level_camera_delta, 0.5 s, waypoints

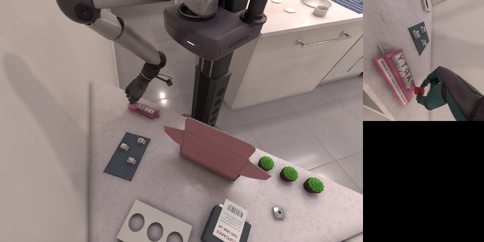R -237 635 561, -55 82 18, -31 0 -95, 8, tips 16 29 124, 16 60 126, 7 45 63, -10 43 56, -22 42 51. Base. Camera 693, 1 82 57, 100 -1 0

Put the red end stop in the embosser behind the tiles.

R504519497500500500492t501510498i501491497m500500500r500500500l501499500
